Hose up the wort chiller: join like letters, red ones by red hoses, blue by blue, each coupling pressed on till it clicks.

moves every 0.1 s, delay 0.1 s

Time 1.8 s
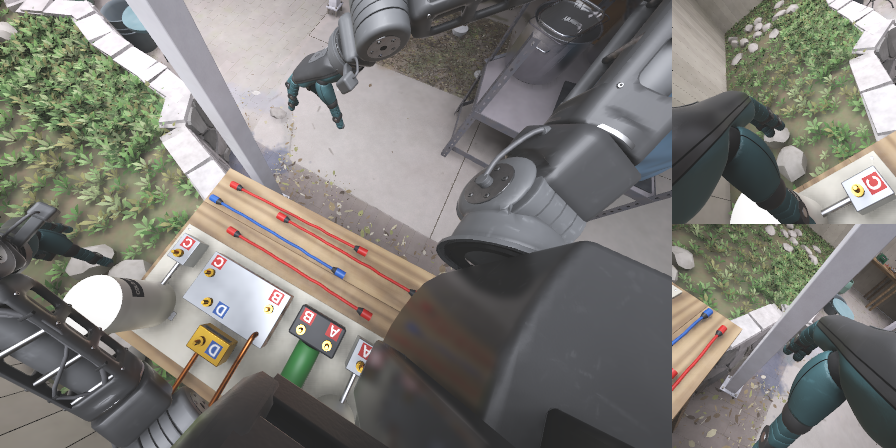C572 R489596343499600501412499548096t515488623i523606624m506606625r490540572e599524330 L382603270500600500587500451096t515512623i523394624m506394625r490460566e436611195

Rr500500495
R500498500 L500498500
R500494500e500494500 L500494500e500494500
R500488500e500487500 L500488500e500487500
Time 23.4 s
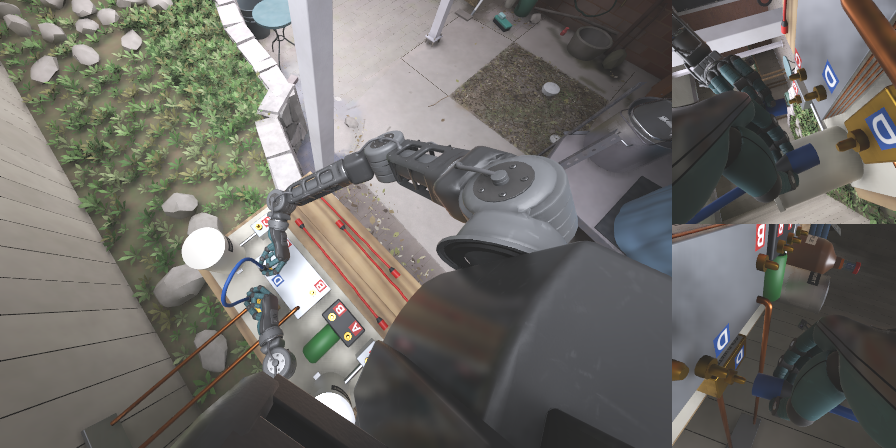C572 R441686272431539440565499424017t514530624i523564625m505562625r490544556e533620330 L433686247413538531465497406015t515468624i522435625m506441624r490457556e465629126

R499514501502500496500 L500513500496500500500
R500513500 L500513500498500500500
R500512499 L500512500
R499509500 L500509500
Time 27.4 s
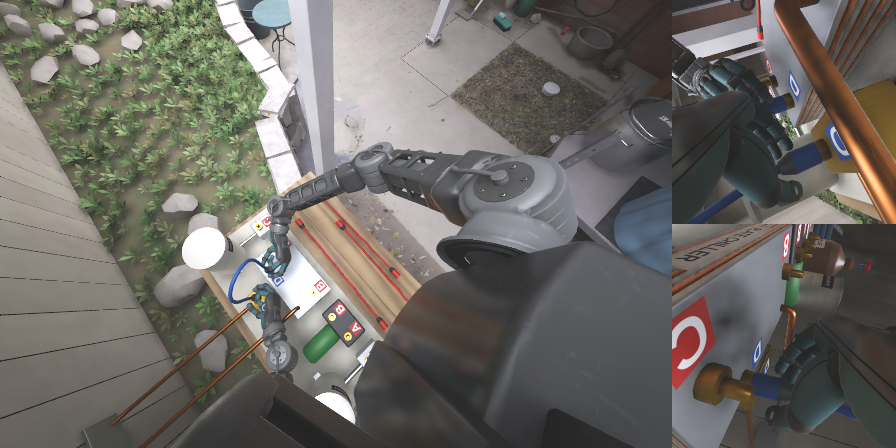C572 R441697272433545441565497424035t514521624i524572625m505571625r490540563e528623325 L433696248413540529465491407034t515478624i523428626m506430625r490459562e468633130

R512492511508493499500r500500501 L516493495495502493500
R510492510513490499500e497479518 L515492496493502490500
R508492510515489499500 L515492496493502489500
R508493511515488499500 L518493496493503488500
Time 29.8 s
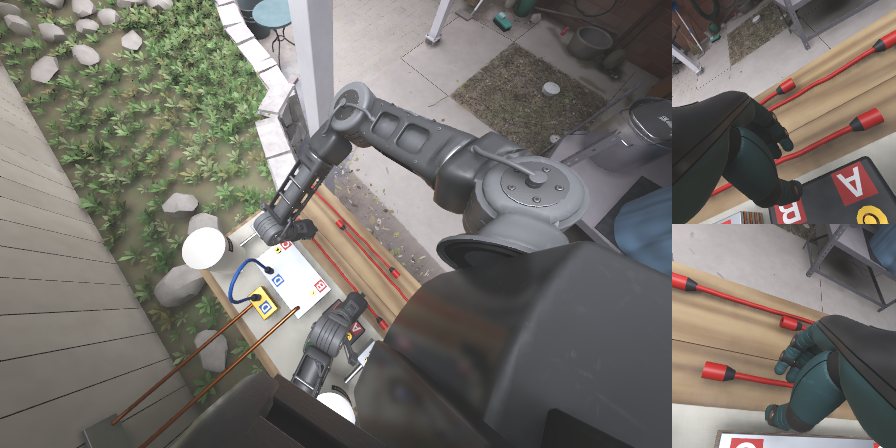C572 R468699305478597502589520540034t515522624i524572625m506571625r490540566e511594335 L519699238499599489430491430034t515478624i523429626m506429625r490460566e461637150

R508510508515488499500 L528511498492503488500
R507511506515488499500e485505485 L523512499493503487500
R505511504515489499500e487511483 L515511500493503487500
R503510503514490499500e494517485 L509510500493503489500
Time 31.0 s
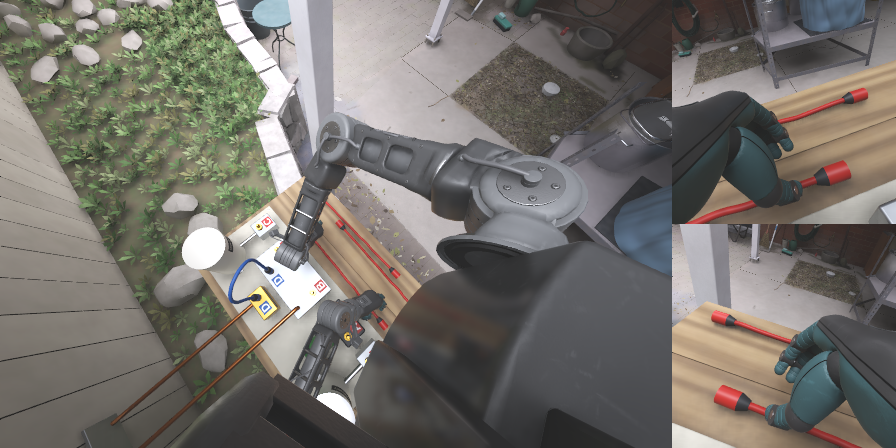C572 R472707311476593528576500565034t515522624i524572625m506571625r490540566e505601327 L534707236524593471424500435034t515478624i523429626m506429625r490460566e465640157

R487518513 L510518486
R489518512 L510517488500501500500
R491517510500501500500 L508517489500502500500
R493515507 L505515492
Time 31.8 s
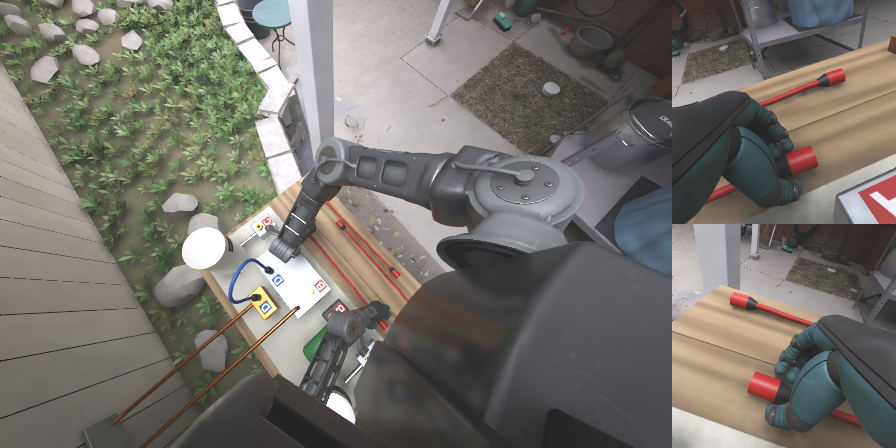C572 R465721319476593529577500564034t515522624i524572625m506571625r490540566e504609318 L540721228523593471422500438033t515476624i523429626m506429625r490460566e470642156

hold
Rm500502501 Lt500502501m500499501
hold
Rt500504500i500496500m500497501 Lt500496500i500506500m500503501
Lt500495500m500504501
Rt500504500i500496500 Lt500494500i500506500
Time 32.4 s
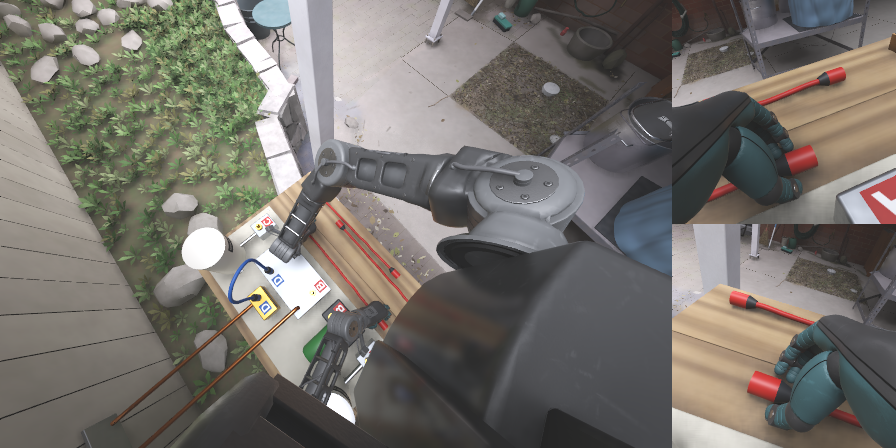C572 R465721319477593529577499564033t515523624i524571625m506570624r490540566e504610318 L540721228523593471422500438031t515476625i523430626m506430625r490460566e470642156

Rt500504500i500496500m500496500 L498502498t500495500i500506500m500505500
R498502498t500504500i500496500 Lt500500499i500501500m500505500
Rt500504500i500496500m500496500 Lt500501500m500505500
Rt500499500i500501500m500496501 Lm500505500
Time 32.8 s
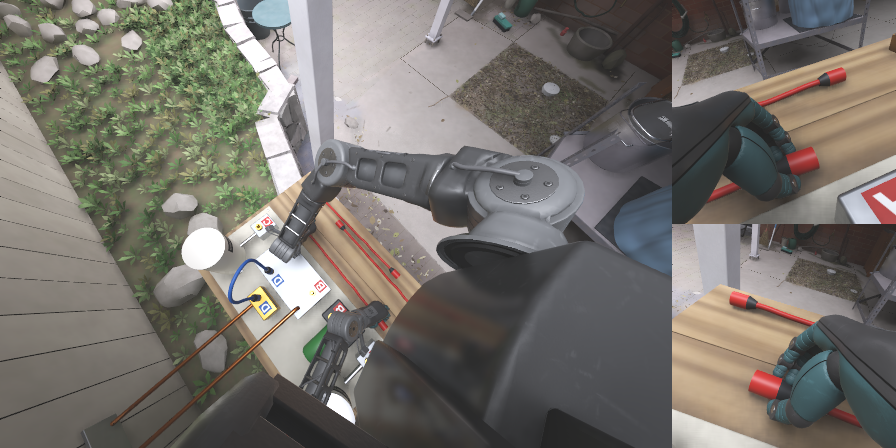C572 R465721319477593529577499564023t515528624i524565625m507567625r490540566e504610318 L540721228524593471422500438022t515472624i524435626m507435625r490460566e470642156

Lm500505500
Rm499496501 Lm500505500
Rm499495500 Lm500505500
Lt501491498i500505499m499503499
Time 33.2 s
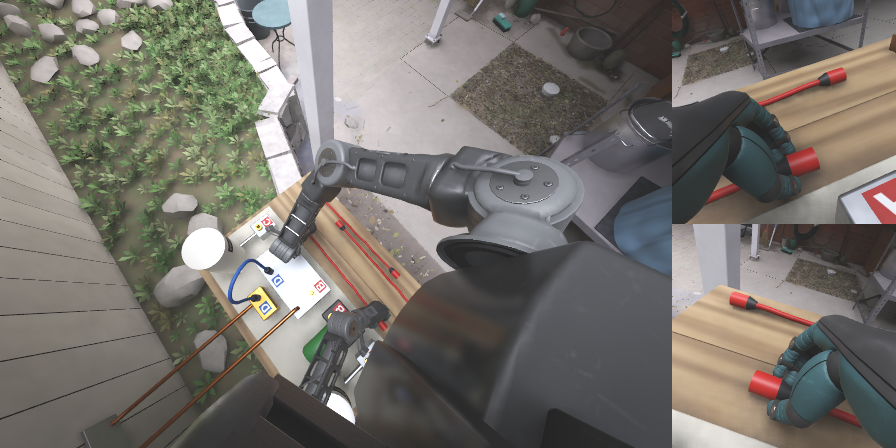C572 R465721319477593529577499564023t515527624i524566625m507564625r490540566e504610318 L540721228524593471422500438022t515473625i524435626m507439625r490460566e470642156

Rm500495500 Lt502477493i499511497m499508496r500499498
Lt503466486i498516494m499514493r500500497
Rt500501500m499500500 Lt504465485i497518493m499515492r500500497
Rt501515497i499494499m499495498r500500499 Li497519493m498516492r500500497
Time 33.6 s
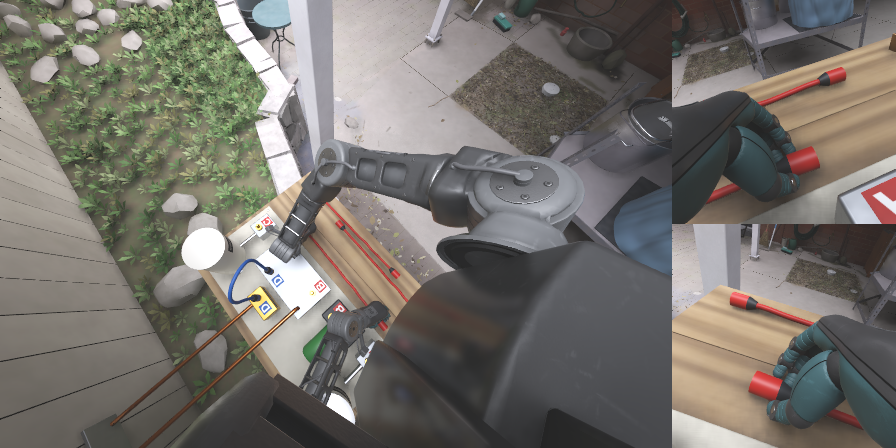C572 R465721319477593529577499564022t515526624i524566625m507561625r490540566e504610318 L540721228523593471422500438016t514469624i524437625m507440625r490460563e470642156

Rt503527491i498488497m499489495r500500497 Lm498516492r500500497
R500501498499500501500t504533486i498484494m499484492 L499500499r500500497
R500494497t504530487i498484494m499483492r500500497 L497494501500500501500r500499497
R501486496497502501500t503531487i497482494m499483492r500500497 L495486503501499502500
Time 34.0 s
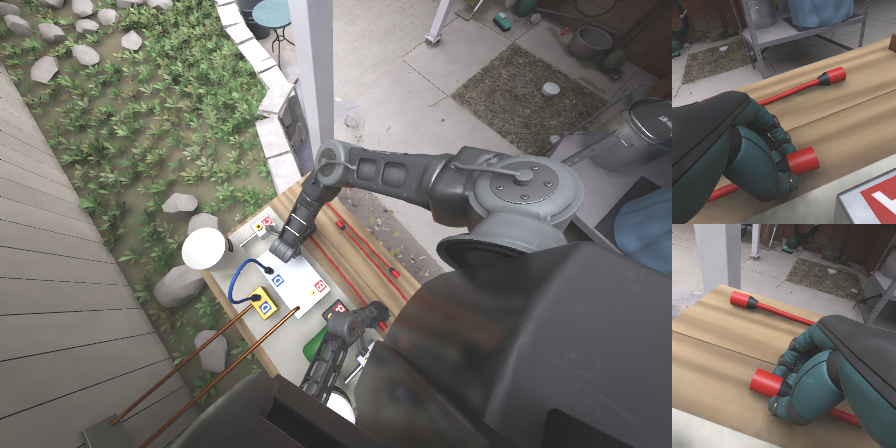C572 R465721319476593529577500564016t515531624i524565625m506560624r490540563e504609319 L540721228523593471422500438016t514469624i524437625m505441624r490460560e470642155

R499479498493506502500t502524491i498486496m500487495 L494478505504498505500t505473490i498515495m500512495r500499497
R498476502488510503500t502522492i498488496m500489496r500500497 L493474507507498509500t504474490i498514495m500511495r500499498e491495490
R494475503486511504500 L492474507508497511500t504476491m500510495
R491476505486512504500r500501497 L490476507508497511500r500499499
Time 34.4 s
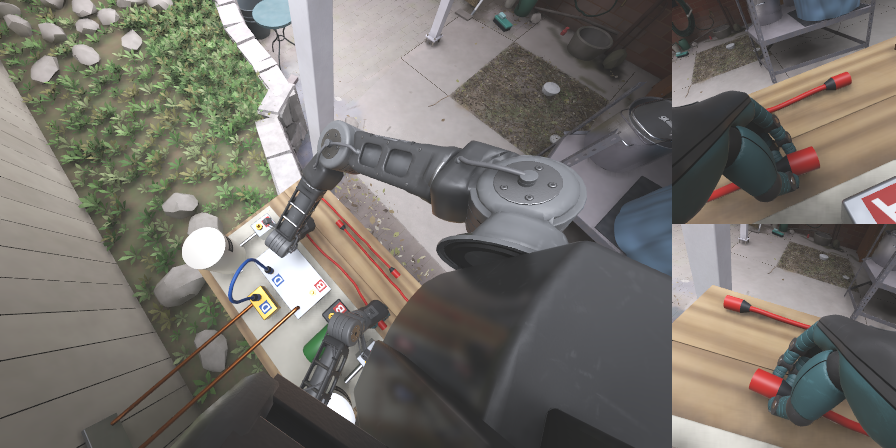C572 R464711318475595519583511555017t515531624i523564625m506560625r490540559e508601330 L537711231515596478424497435016t514470624i524437625m506440625r490458556e467640151

R489477505485512504500 L488477507507497511500r500499499
R487479506485512504500 L486478509507497511500t504472489i497515494m499512494
R486480507486512504500t501522492r500501499 L484479511508498511500t504469487i497517494m499514494
R485481507486512504500 L482481512508498511500t505466485i497519493m499515493
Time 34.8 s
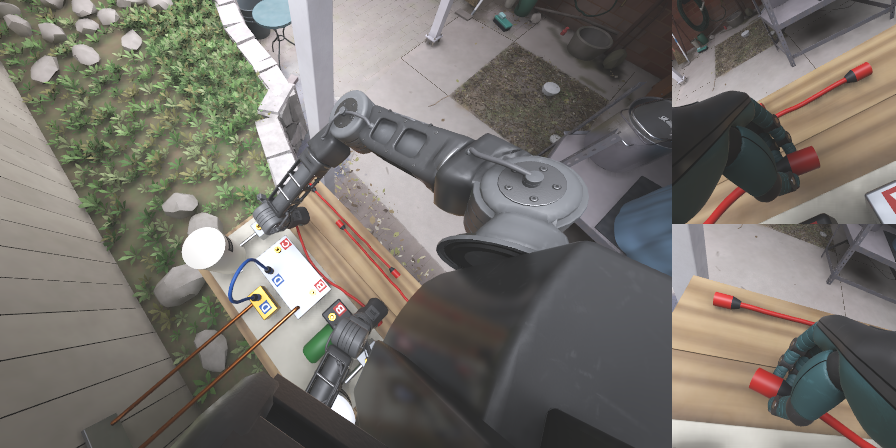C572 R458702320471596503590526535016t515531624i523565625m506560625r490541557e514595337 L531701235499599490428492431016t515469624i524437625m506441625r490457555e466639148

R485483507486511504500 L480483513508497511500
R484484507486511504500r500501499 L479484514508497511500
R483485507486512503500 L478485515508498510500
R482486506486512503500 L476486516508498510500
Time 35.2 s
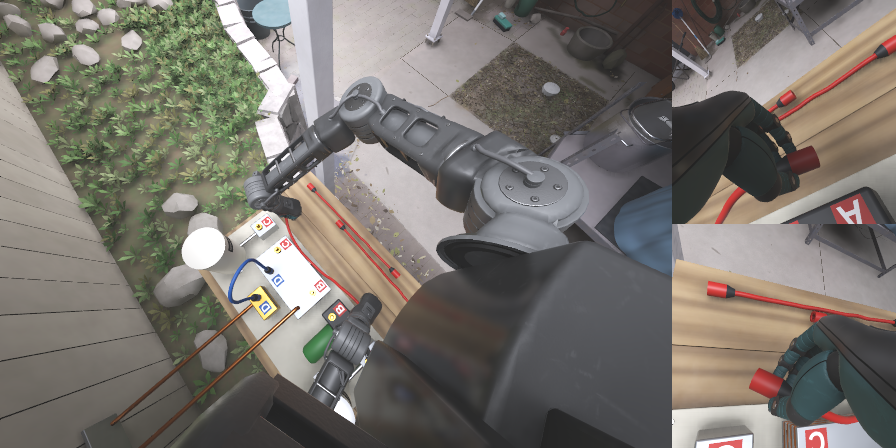C572 R452695322465593490592536515017t515531624i523564625m506560625r490542556e518593340 L522694240485599500432490428015t515469624i525437625m504441625r490457555e465639147

R482487506486512504500 L474487517508498511500
R483488506486512504500t501526490i499487496m500487494 L474488517508498511500
R484489506486512504500t502529488i499485495m500485493 L473489518508498510500
R483490505486512504500t502532486i498483494m499484491 L472490519508498510500
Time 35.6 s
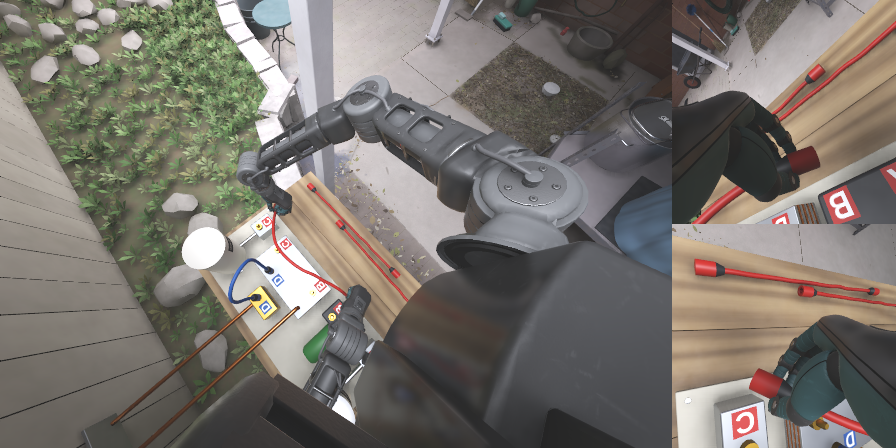C572 R444689324458588478591541490016t515531624i523564625m506560625r490543555e519594341 L511688248470595511436488424015t515469624i525437625m504441625r490457555e463638147

R484491505486513504500m498484492 L471491519508498510500
R484492504486513504500i497484495 L471492519508498510500
R485493503487512504500 L470494519508498510500t504467485i496520492
R486494501487512504500t503528488i498486495m501486493 L470494520508498510500e492497506
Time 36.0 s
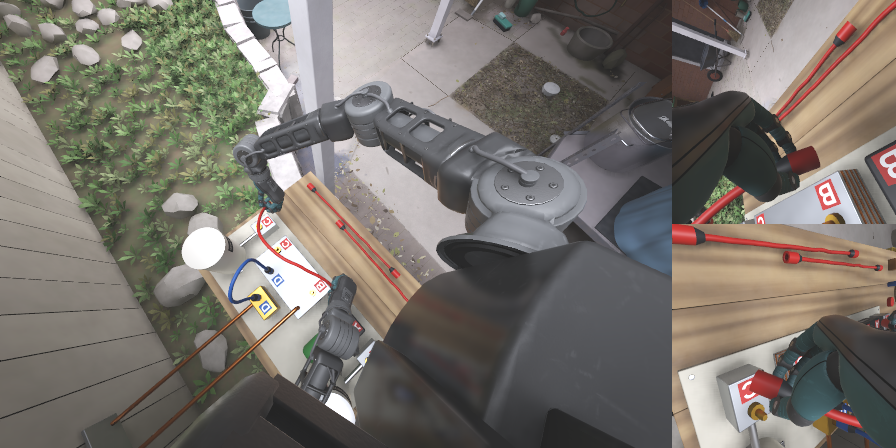C572 R436684326446578468583541461016t514531624i523564625m504559625r490543555e520597340 L496684257454586522441488420015t515469624i525437625m504441625r490457555e460637149

R487494500486512504500t503527489 L470495520508498510500
R487496500486512504500t502522492i499489496m501489495 L469496520508498510500
R488497498487513504500 L470498520508498509500
R490498497487513504500t503525491m499488495 L470499519508499509500
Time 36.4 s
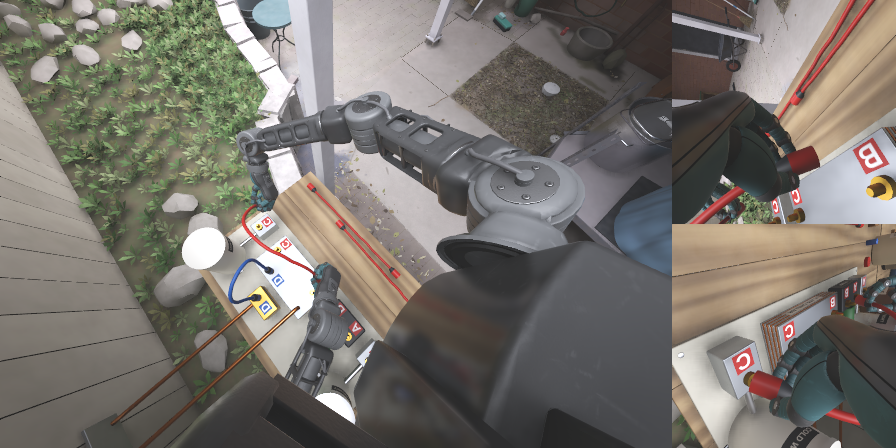C572 R429681326436568464571535439016t514530624i524563625m507560625r490543555e520602338 L482681267441575530445490417015t515469624i524437625m504441625r490457555e458636152

R493499497487513504500t503523492i498490497m499489495 L471499519508499509500
R493500495487513505500 L471500520508498509500
R495501493487512505500 L472502519509498509500
R497502492487512504500 L472503518509498510500
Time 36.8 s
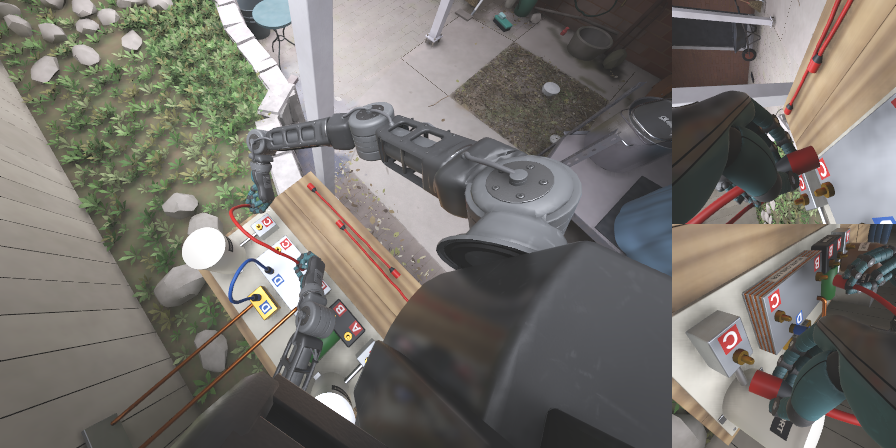C572 R426680324425556465555525420017t514530624i524564625m506560625r490543555e523607336 L469681276431562537448493415015t515469624i524437625m504441625r490457555e458637154

R499503490486513504500 L473504518508498509500e503503508
R500504489486513505500 L474505518508498509500t503467486
R502506487487513505500 L475506517508499509500
R504507485488512504500 L476507516508499508500
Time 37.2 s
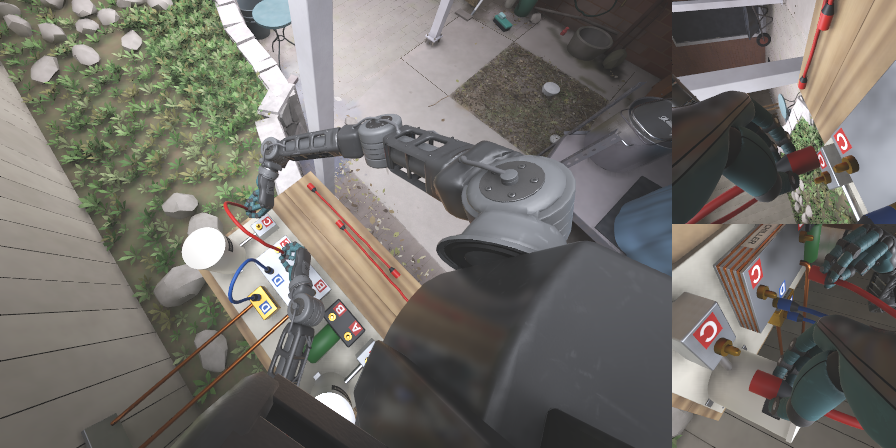C572 R425681320415544471537510408017t514530624i524564625m506560625r490543555e531614335 L456682284422547541452496412015t515469624i524437625m504441625r490457555e461638157

R504509485491509503500 L478509514506499506500
R503509487494505502500 L481510511503499504500
R501505491497502501500 L488506506
L496501502501500500500
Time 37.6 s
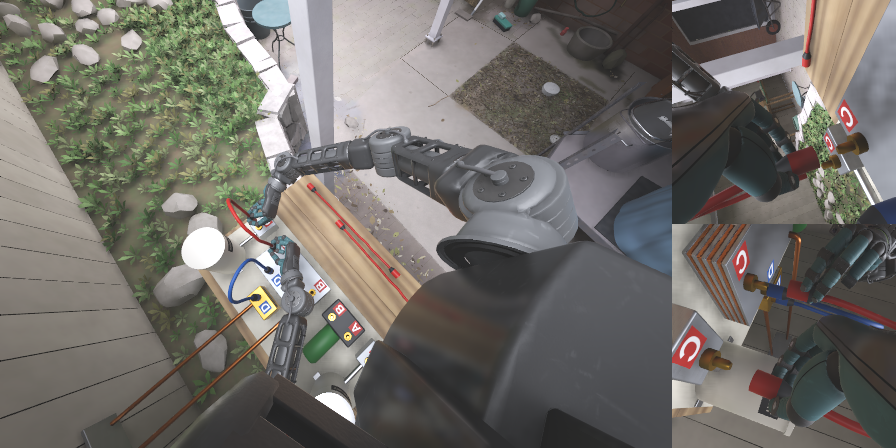C572 R426685314411538475526499403017t514530624i524564625m506560625r490543555e535619332 L447685289418537543453499412015t514469624i524437625m504441625r490457555e464640161

hold
hold
R501507499503500501500 L500505501497500499500
R501513499506500501500 L500509501496500497500
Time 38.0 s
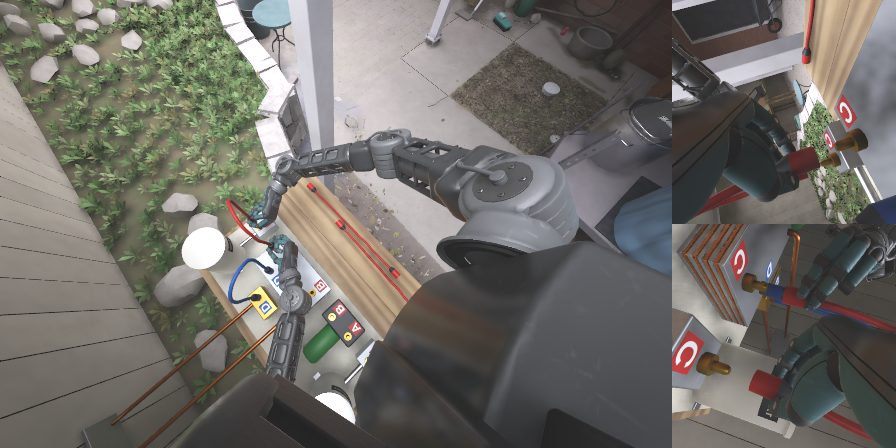C572 R426685314411537476526500403017t514530624i524564625m506560625r490543555e535619332 L447686289418538543453500412015t514469624i524437625m504441625r490457555e464640161

R501514499505500500500 L500510501497500497500
R501512499503500499500 L500511501498500498500t503467485i496521491m501515492
R500512499 L501511501
R500511500501500500500 L501511500499500499500
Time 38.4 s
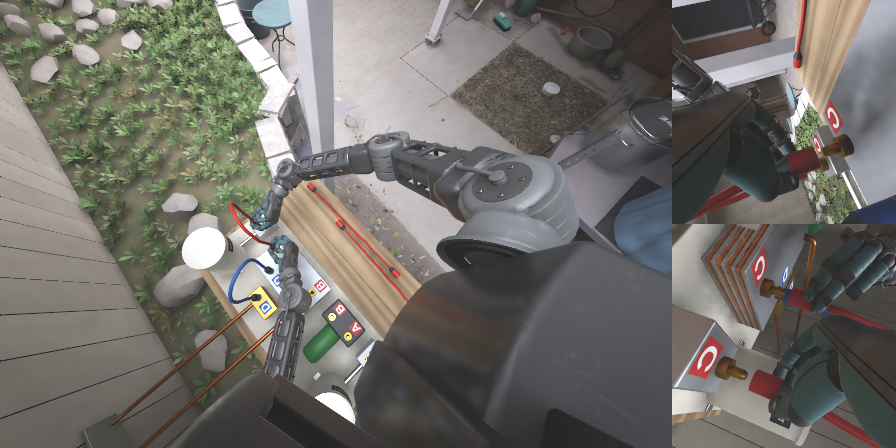C572 R427691314411539478526506404017t515530624i524564625m506560625r490543555e534620330 L447691290419542541453497412015t514469624i522437625m505442625r490457555e464640163

R500509500 L500509500i499520492m500513493
R500507500 L499508500
Rt502525491i498488496m499488495
Rt503528489i498486496m499487494
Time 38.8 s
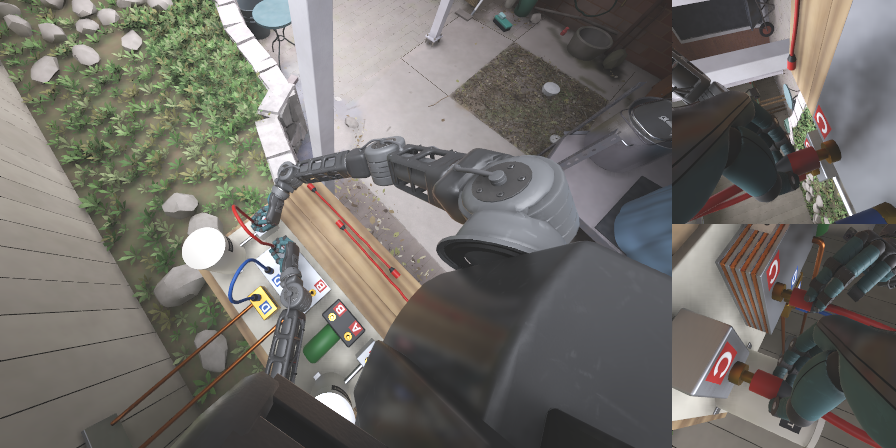C572 R426694314410539478526506404017t515530624i523564625m506560625r490543555e532621329 L447694290420543541453497412015t514469624i524437625m506441624r490457555e465641164

Rt503531487i498485495m499485493
Rt504533486i498484494m500485492
hold
R501503501t505538481i498481492m499482490 L500504498t504461481i496524490m499516492
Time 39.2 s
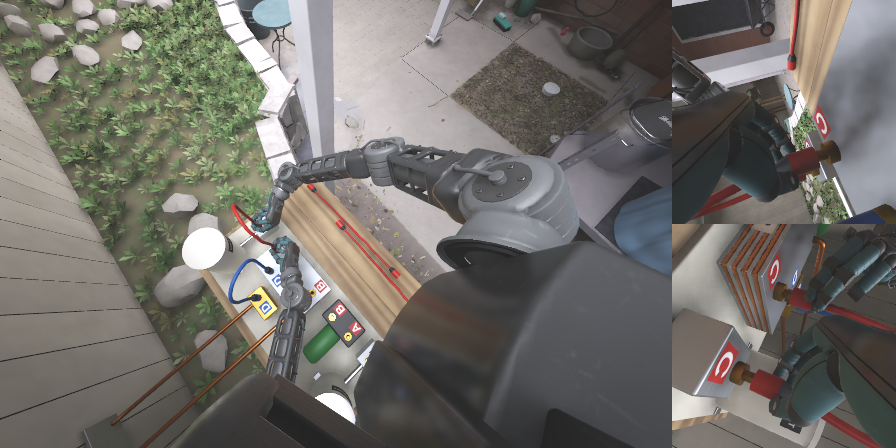C572 R426694314410539478526506404016t514530624i523564625m506559625r490543555e532621329 L447694290420543541453498412015t514469624i524437625m506441624r490457555e465641164

R502508502499501499500t506543477i497479491m498480489 L500508497500500500500t505457477i496526488m499518490e501501500
R502513503497501499500t506544476 L501513495501500500500t506456476m498519490e504502499
R504515504496500498500i497478491 L501516492502500499500e509504497
R505515506495500497500 L501516492502500498500i499525489
